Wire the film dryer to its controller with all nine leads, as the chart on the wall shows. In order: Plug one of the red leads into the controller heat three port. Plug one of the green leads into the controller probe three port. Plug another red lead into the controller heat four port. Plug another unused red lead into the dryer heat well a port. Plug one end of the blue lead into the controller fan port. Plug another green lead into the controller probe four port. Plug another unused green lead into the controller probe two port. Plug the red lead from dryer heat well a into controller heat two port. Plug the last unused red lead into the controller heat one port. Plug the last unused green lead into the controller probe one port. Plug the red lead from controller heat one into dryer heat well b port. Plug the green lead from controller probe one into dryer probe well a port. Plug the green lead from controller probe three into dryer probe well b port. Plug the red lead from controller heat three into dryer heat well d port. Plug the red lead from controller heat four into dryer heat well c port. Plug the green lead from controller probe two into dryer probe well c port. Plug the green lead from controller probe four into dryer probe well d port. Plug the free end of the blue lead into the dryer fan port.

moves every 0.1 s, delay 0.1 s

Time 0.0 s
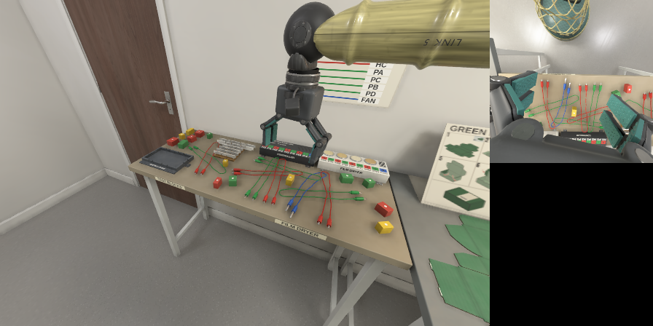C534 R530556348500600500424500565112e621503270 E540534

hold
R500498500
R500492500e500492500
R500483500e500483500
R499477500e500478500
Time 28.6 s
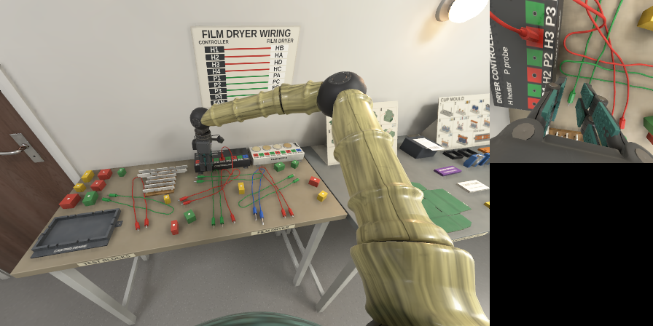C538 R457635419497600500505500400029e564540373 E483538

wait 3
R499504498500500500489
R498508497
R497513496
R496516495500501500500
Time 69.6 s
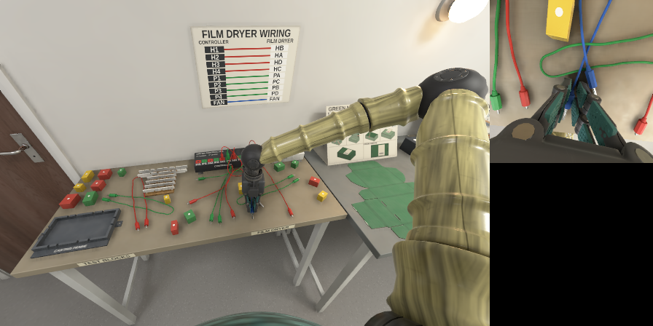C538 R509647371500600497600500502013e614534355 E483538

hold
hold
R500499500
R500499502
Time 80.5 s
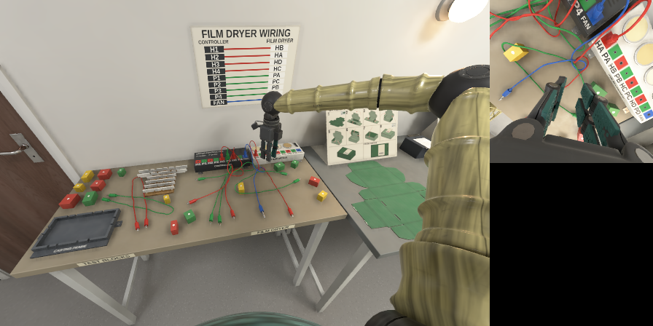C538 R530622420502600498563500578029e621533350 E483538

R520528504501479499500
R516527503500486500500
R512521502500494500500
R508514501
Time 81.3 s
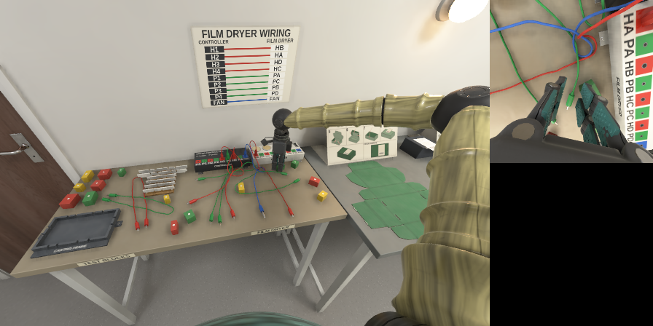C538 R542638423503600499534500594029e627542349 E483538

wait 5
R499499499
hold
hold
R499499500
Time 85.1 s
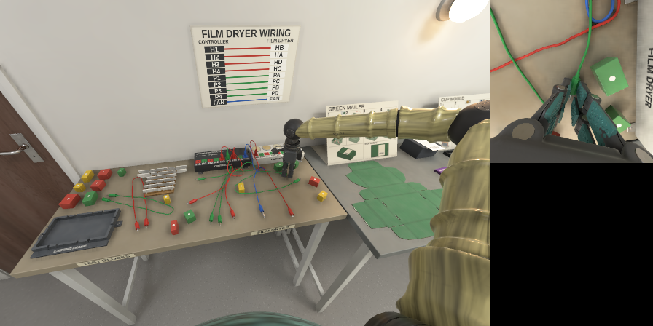C538 R553646416503600499533500594013e637547343 E483538

R497501492
hold
hold
R499499499500500500510
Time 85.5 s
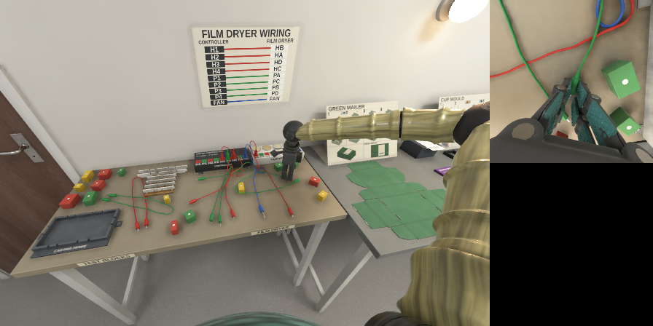C538 R552647414503600499533500594013e637547342 E483538

R499499499500500500505
hold
hold
R499498500
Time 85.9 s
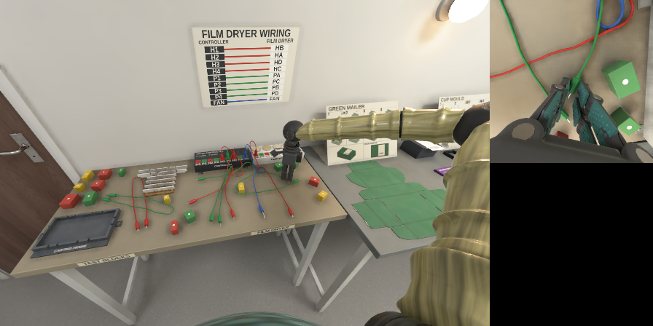C538 R552646413503600498533500594018e637547342 E483538

R499491500
R496484500
R488484501501500499500
R479487503
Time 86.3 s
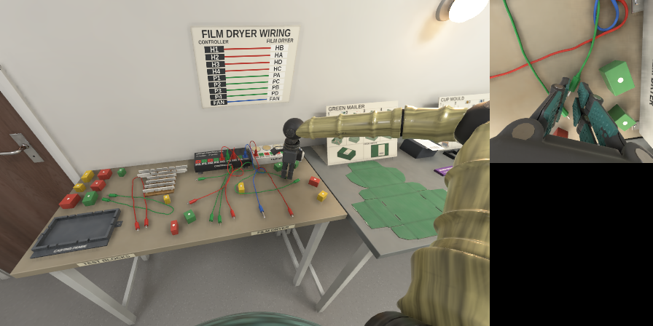C538 R551642414503600499533500594018e636545343 E483538

R476492504
R479496504
R485498503
R489499502
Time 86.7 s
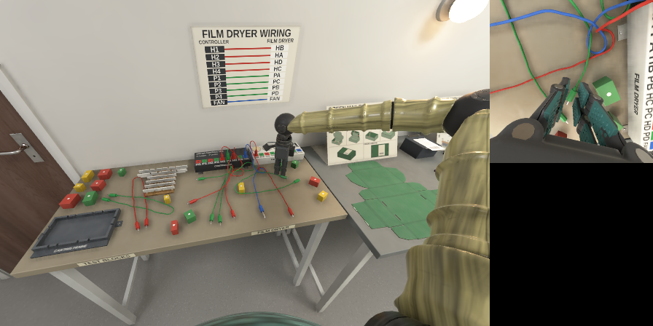C538 R543639415504600499533499594018e631543346 E483538

R493499501
R495499500500500500511
hold
hold
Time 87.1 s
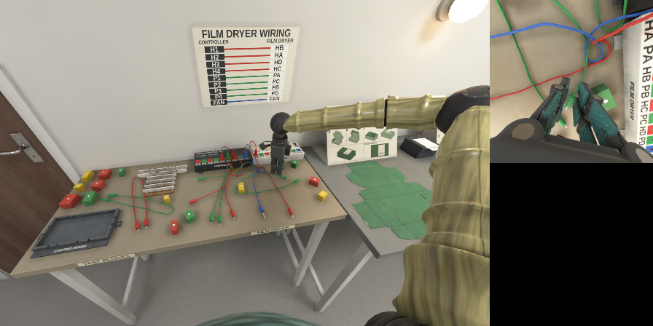C538 R539639416504600499533499594027e627542348 E483538

hold
hold
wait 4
R503499501500502500489
R506499502500505500500
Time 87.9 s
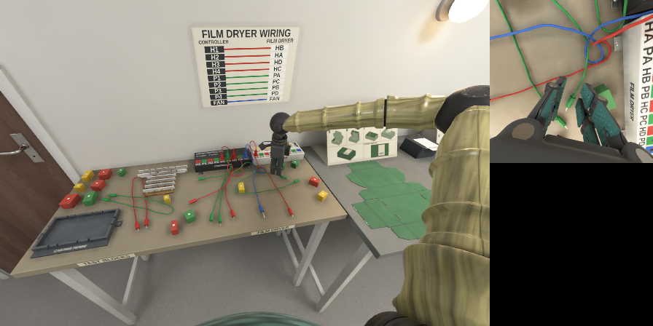C538 R539639416504600499533499594029e628542348 E483538

R508500502500507501500
R509500502500508501500
R508500502500507500500
R506500502500505500500
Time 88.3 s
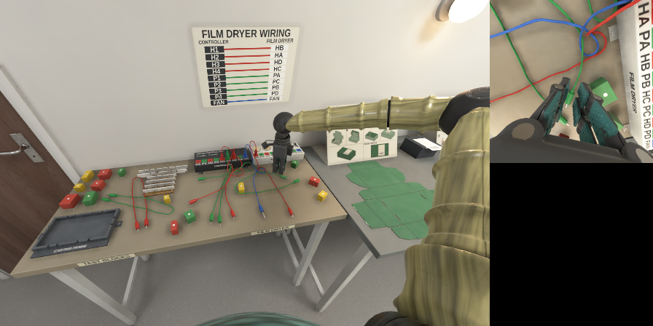C538 R543639417503600499542500591018e630542347 E483538

R502503501
R500507500
R500512499
R500515499
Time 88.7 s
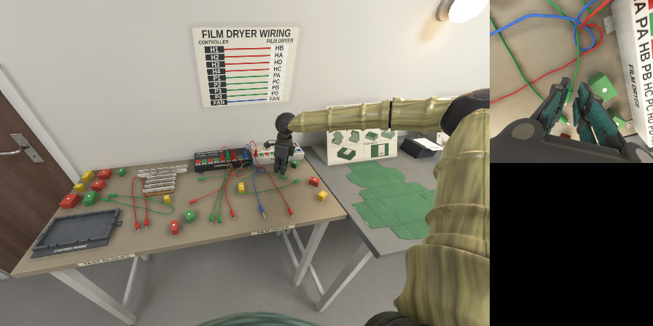C538 R544641418503600499546500589018e630543347 E483538

R499513499
R499509500
R499506500e500506502
R499504499
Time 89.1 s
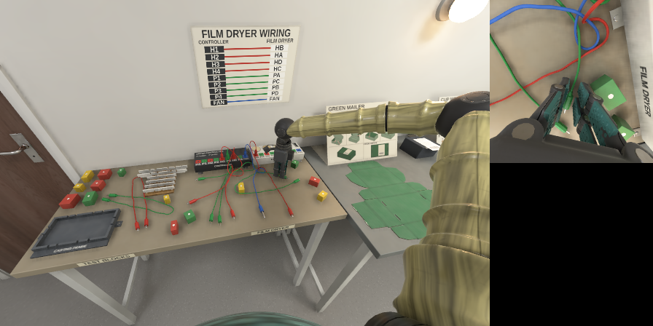C538 R544646418503600499546500589018e629545348 E483538

R500502499
R500500500
R500499500500500500482
hold
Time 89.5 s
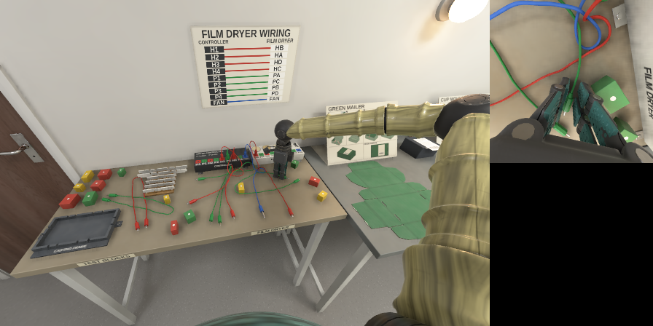C538 R544648418503600499546500589018e630546348 E483538

hold
hold
hold
hold
R499490499
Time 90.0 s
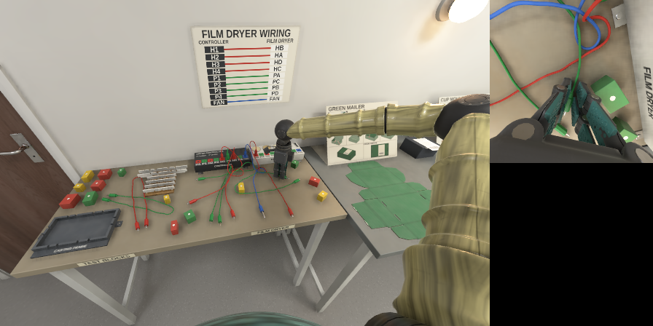C538 R544647418503600499546500589013e630546348 E483538

R499479499
R500467498500502500500
R500459495500505499500
R501452491499512499500
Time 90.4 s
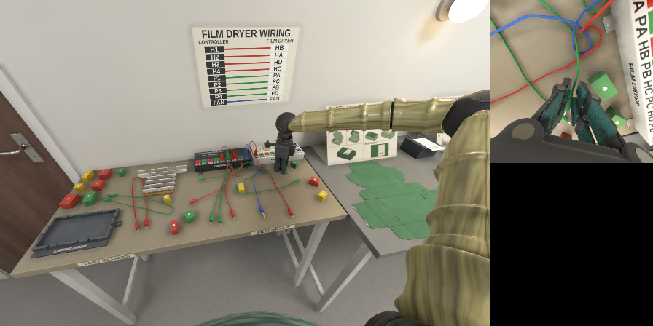C538 R544637417502600499548500588013e631543346 E483538

R503448487500519500500
R504446484502522503500
R503448482504523505500
R499454482508522509500
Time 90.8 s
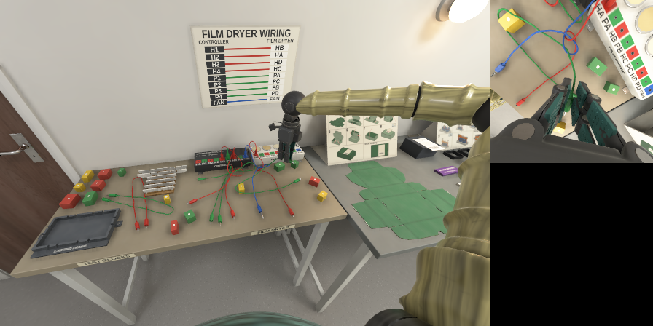C538 R546612410499600502573499568013e639535335 E483538

R493459484513520511500e529505471
R485466485516519511500
R477473487518518511500
R469482489519517509500
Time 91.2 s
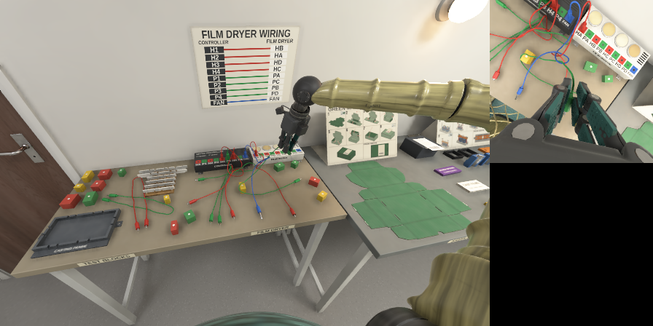C538 R540597404487595528590499544013e649536325 E483538

R466492490520516508500
R465504492520517507500
R467514492521517506500e479490518
R472523494521517504500
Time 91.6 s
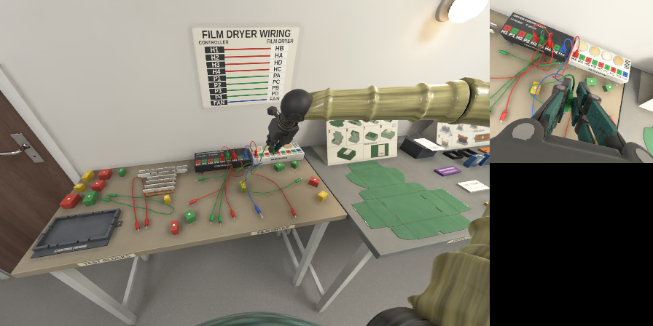C538 R527597401488583554597499522013e646532326 E483538

R477530496521516503500
R478534501523515502500
R477535507524513500500
R474530518526508499500
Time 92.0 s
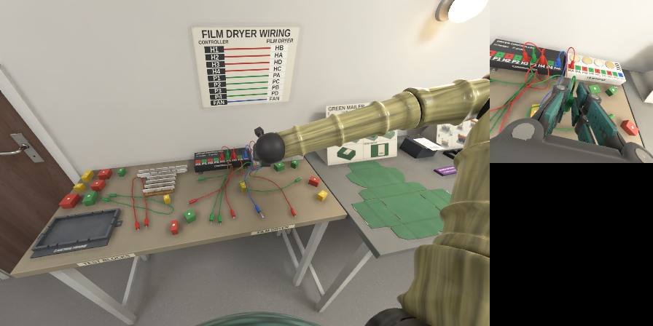C538 R516611401503557582600500497013e624529346 E483538

R472523528527504499500
R472515536528502499500
R473509541527501498500
R474508546523500498500
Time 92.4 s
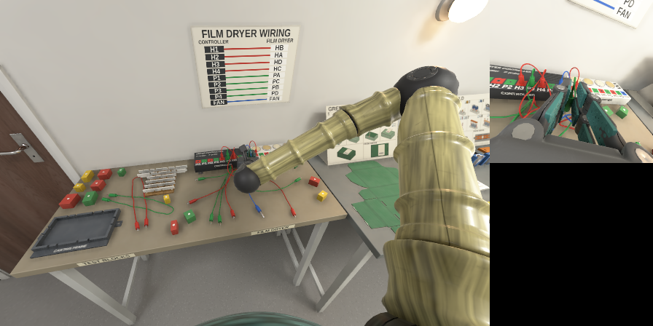C538 R506617414507525597600500493013e604534360 E483538

R477509547518500498500
R483513543511500498500
R488515536
R492514527
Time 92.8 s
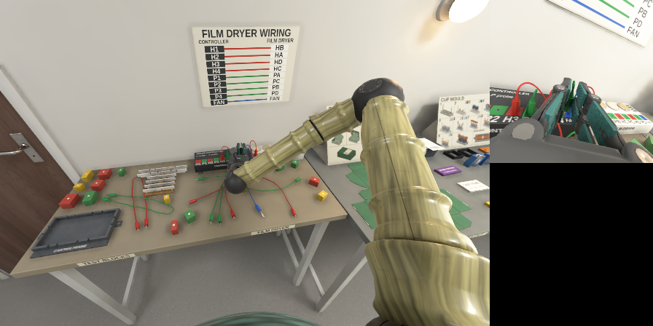C538 R496622434507503600600500493013e585544370 E483538

R496512518
R498508511
R499505506
R499502503
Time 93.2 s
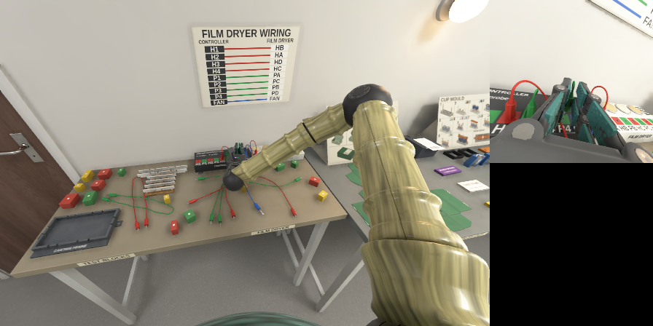C538 R495626440507503600600500493013e582547372 E483538

hold
R500500500
hold
hold
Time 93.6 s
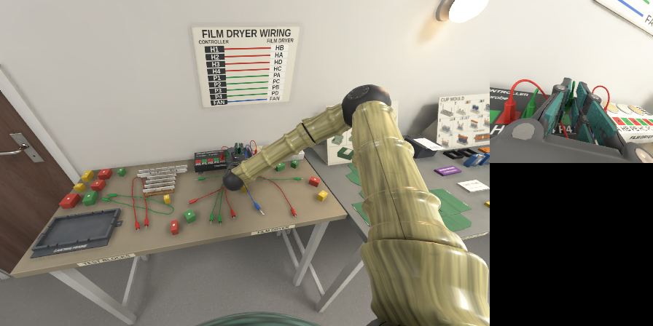C538 R495627440507503600600499493013e582547372 E483538

hold
hold
hold
hold
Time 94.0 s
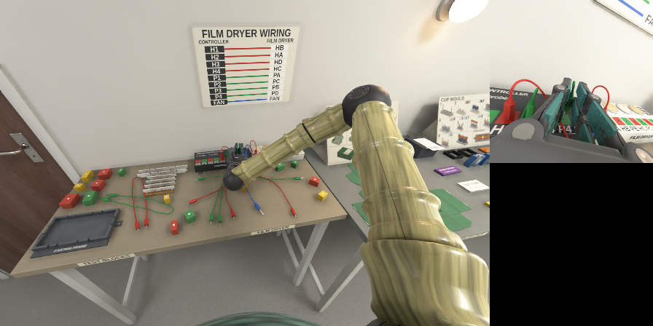C538 R495627440507503600600499493013e582547372 E483538

hold
R500502500
R500505501
R500506501
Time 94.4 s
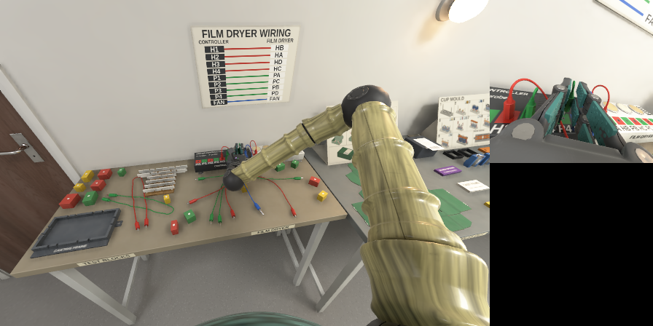C538 R495628441507503600600499493013e582548372 E483538

R500506500
R500507499e495503502
R500509499e496503502
R500511500e497506502
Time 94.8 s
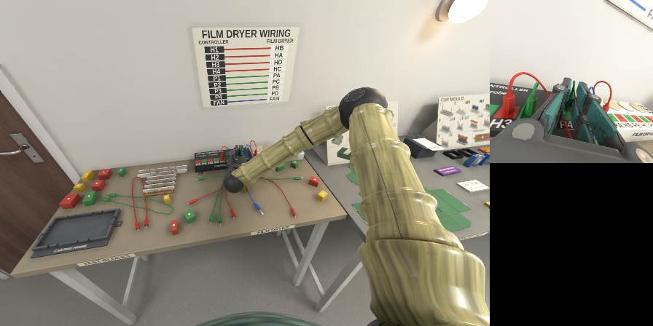C538 R495630441507503600600499493013e581549373 E483538

R500512500e498507502
R500511500e497507502
R500512501e500505501
R500509501e499505501
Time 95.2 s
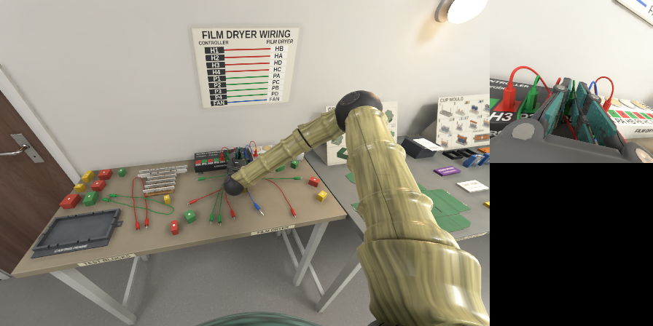C538 R495633441508501600600499492013e579552374 E483538

Re500501500
R500503501
R500499500
R500498500
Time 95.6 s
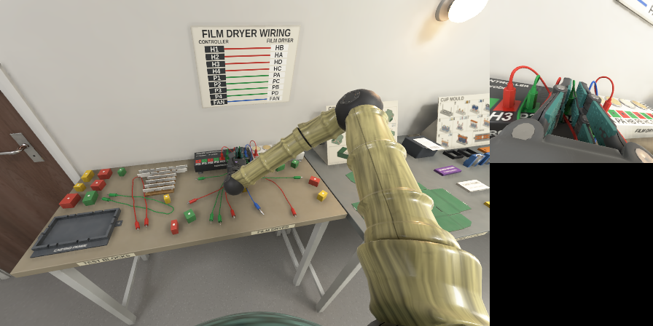C538 R495632440507503600600499493013e580550373 E483538

hold
hold
R500498500500500500510
R500499500501500500505
hold
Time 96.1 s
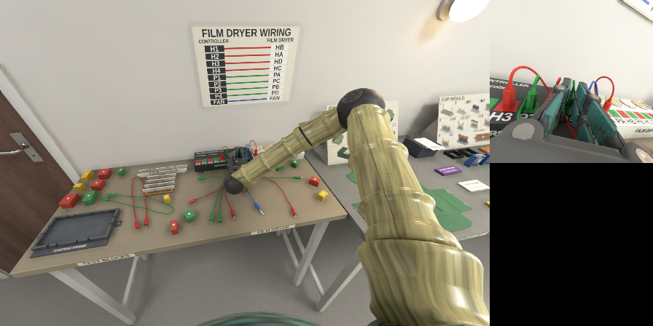C538 R495632441507503600600499493021e580550373 E483538

R499501500500500500500
R499497496
R499492489
R499484482
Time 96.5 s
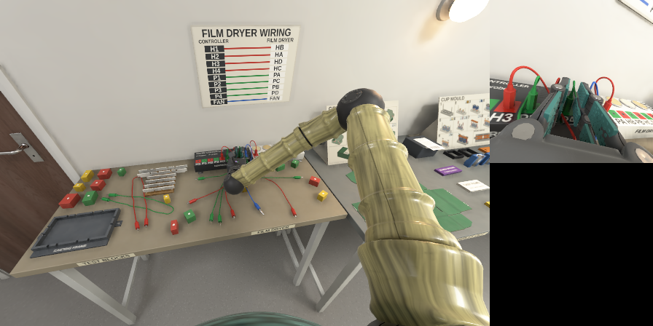C538 R495632440507503600600499493018e580550373 E483538

R499476477498499500500
R498473474494499501500
R497476470488498501500
R497483471484497501500
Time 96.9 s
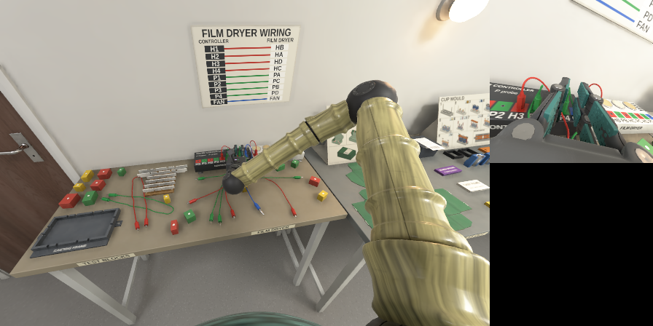C538 R495623431506507600600500494018e584543370 E483538

R497488474482497500500
R496493476482498500500
R494495476482497500500
R493498476481497500511
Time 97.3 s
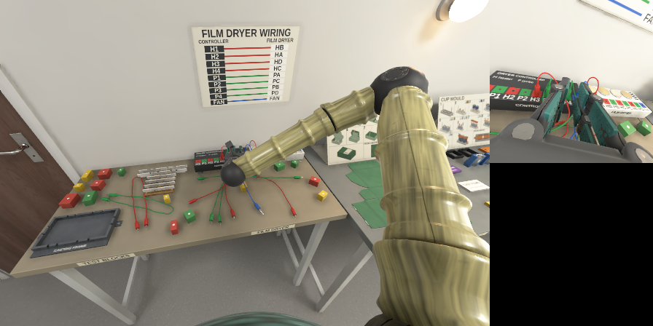C538 R493617419502531595600500498018e593535364 E483538

R493499475481497500500
R492501475482497500500
R492502476482497500500
R492503477481497500500
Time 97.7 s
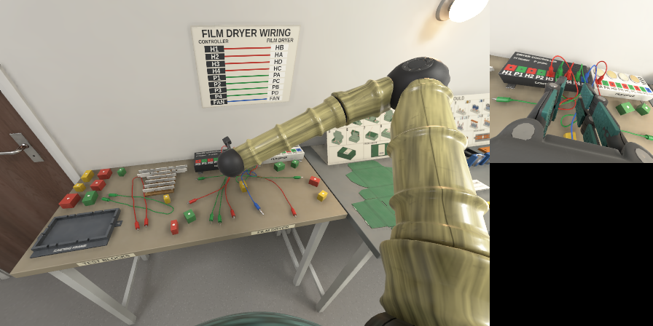C538 R490617408498556583600500502029e598530361 E483538

R492504476481497499500
R491504476481497499500
R490505477482497499500
R491505477482497499500
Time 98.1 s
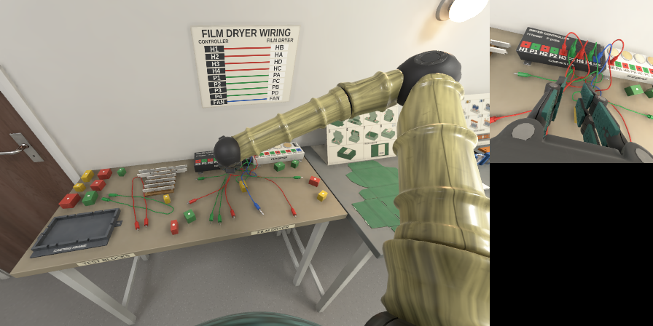C538 R486619397496578562600500507029e599526359 E483538

R491506476481497498500
R491507476481497498500
R490508477481497498500
R491508478482497498500
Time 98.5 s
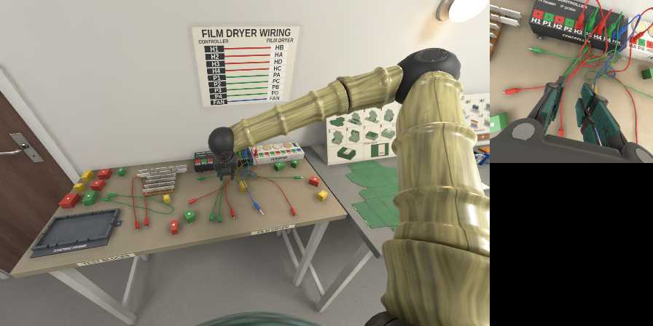C538 R483622386496592539599500512029e597527360 E483538

R492509478482497498500
R492512477482497497500
R491515477481497497500
R490518477483497497500
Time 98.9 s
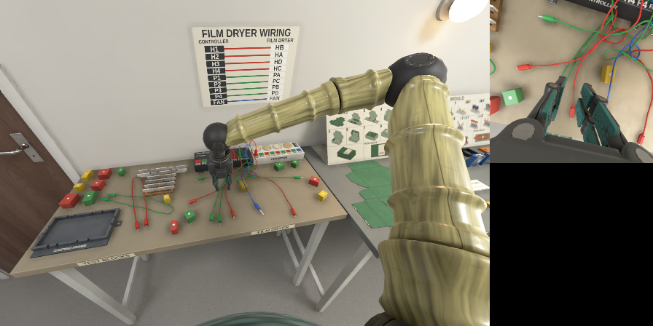C538 R479626376498599513599500516029e593530363 E483538

R491523477488498498500
R492523479492499499500
R494519484
R496512490
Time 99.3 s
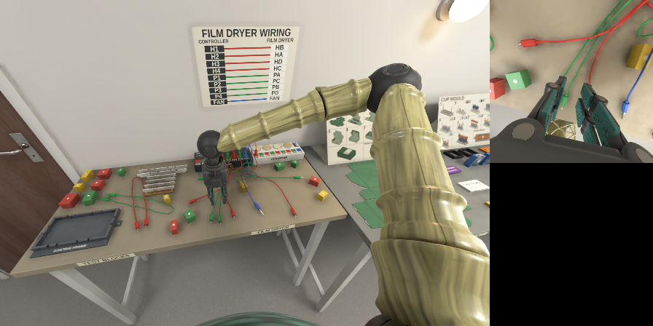C538 R476635367501600497598500519029e587535367 E483538

R498507494
R499504497
hold
R499500499
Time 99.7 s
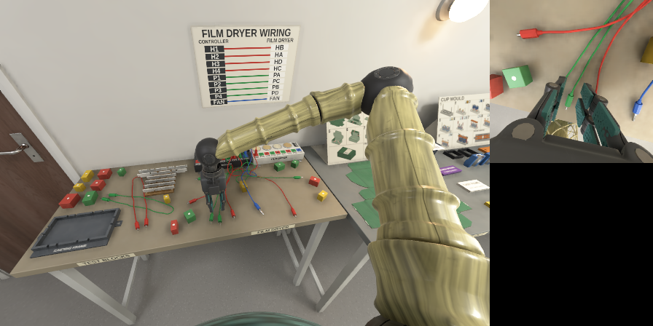C538 R475638365500600497598500519029e586536367 E483538

hold
hold
R500500500
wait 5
R502504498500500500489
R504508497
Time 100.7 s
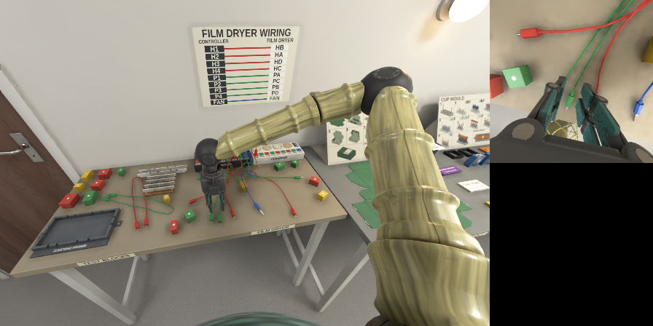C538 R475638365500600497598500519029e586536367 E483538

R505512495500501500500
R505514495
R503513495
R501510496
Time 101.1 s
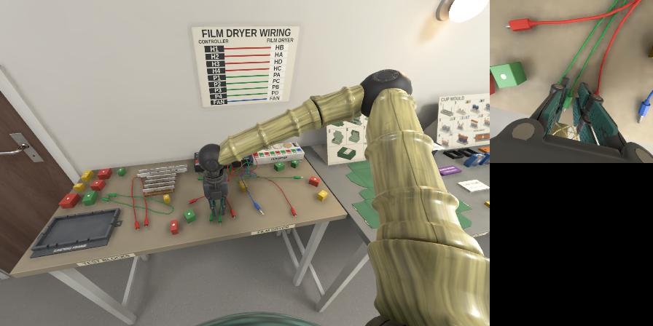C538 R477644363500600497598500518018e587539368 E483538

R500507497
R500505498
hold
hold
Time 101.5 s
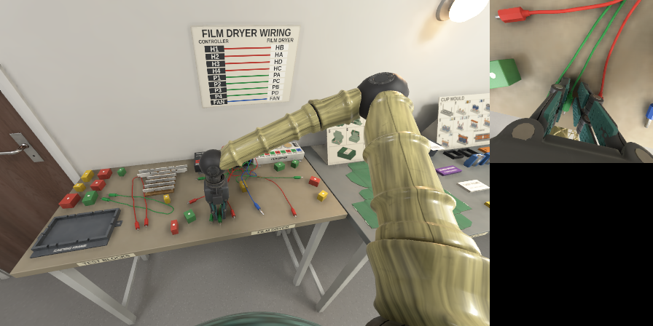C538 R477647362500600497598500518018e586540368 E483538

R500500500500500500482
hold
hold
hold
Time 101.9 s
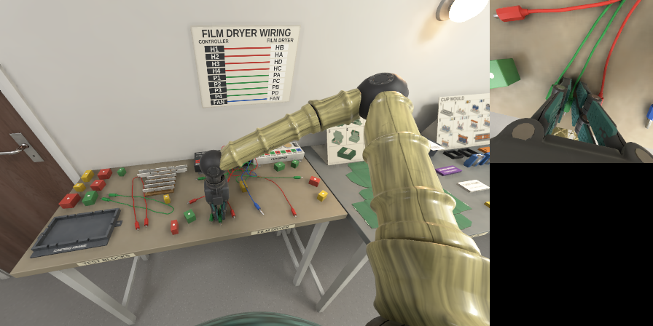C538 R477647362500600497598500518013e586540368 E483538

hold
hold
R499490500e503498499
R499480500501500500500e505493497
R499470501505501500500
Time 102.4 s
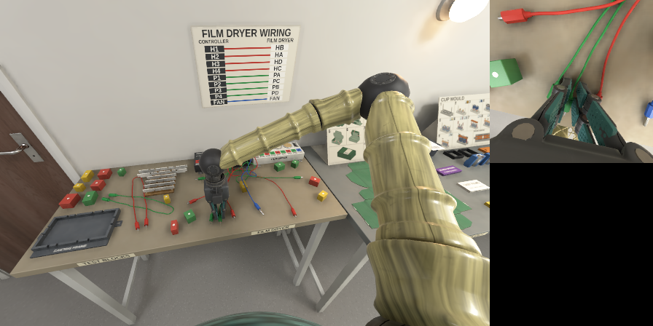C538 R477644362500600497598500518013e587540368 E483538

R498464503509501501500
R496464504514502502500
R496468506517503503500
R495472507518503503500
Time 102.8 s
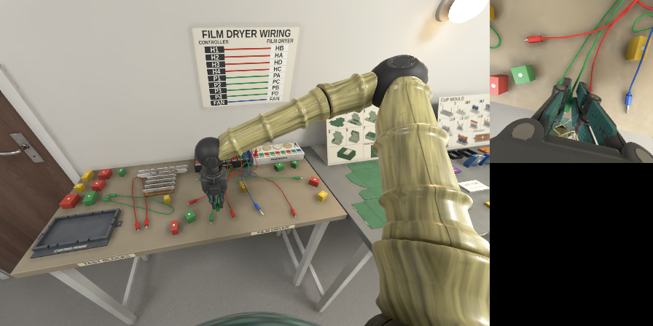C538 R476629364497599517599500515013e588526363 E483538

R494473508518503502500e492475490
R491475511518503502500e487478492
R489479513519504502500e482479494
R486486518519504501500e475484498
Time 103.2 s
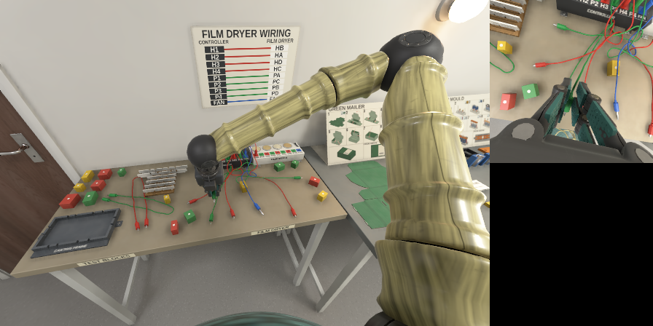C538 R473619368496592540599500510013e586519360 E483538

R485493521519503501500
R488498525519503501500
R492500527519504501500
R495501528519504501500
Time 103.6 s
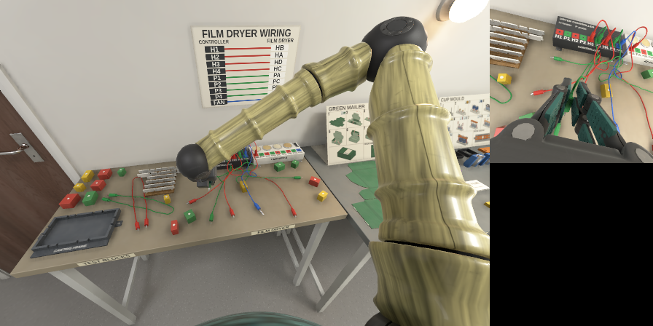C538 R468616378497577564600500505013e575513359 E483538

R497502528519503500500
R499502528519503500500
R500502528519504500500
R500503528519504500500
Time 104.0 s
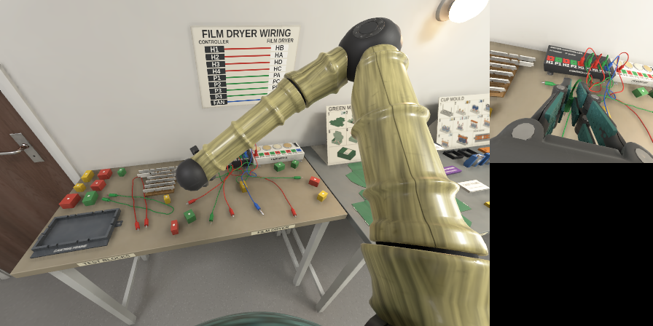C538 R467616392501554584600500499013e562514362 E483538

R500503529520504499500
R501502529520503499500
R501503528519503499500
R501503529519502499500
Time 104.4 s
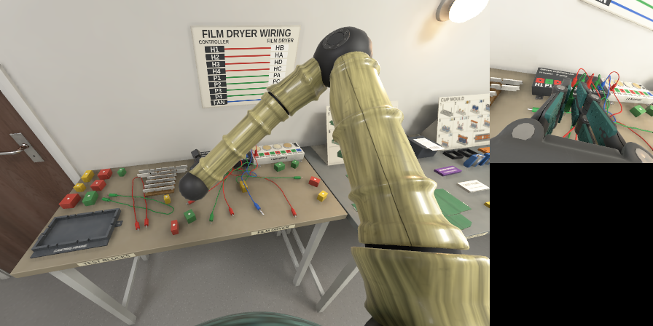C538 R467616403505531595600500495013e553517364 E483538

R500504532519502498500
R500507540516501498500
R499510547512500499500e485518507
R498513544e491518507
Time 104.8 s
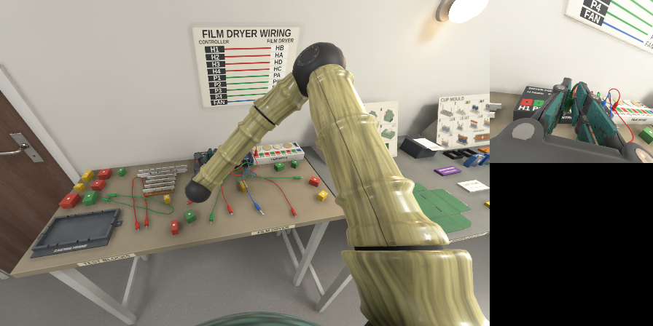C538 R467619421507505600600500493013e542526368 E483538

R497515537502500500500e495517507
R498514527e496513505
R499513518
R499509510
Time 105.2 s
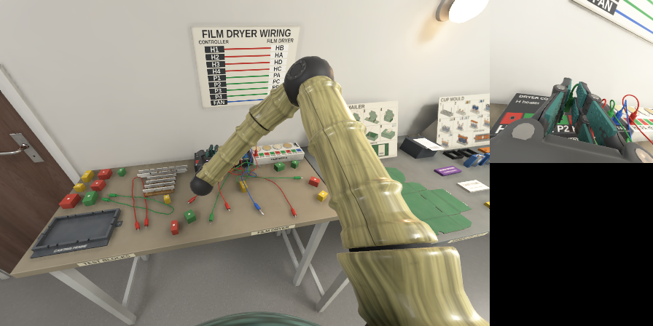C538 R466624433507502600600500493013e540531369 E483538

R499505505
R500503502
hold
hold
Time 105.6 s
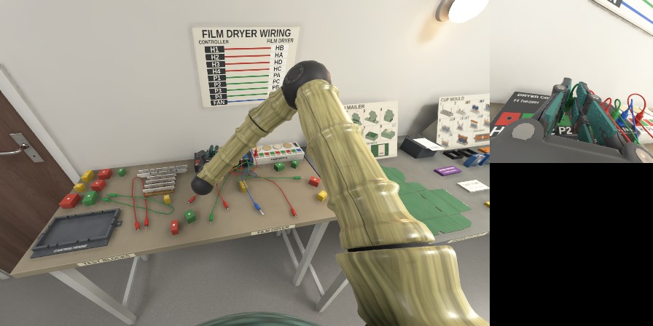C538 R465626435507503600600500493013e539533370 E483538

R500500500
hold
hold
hold
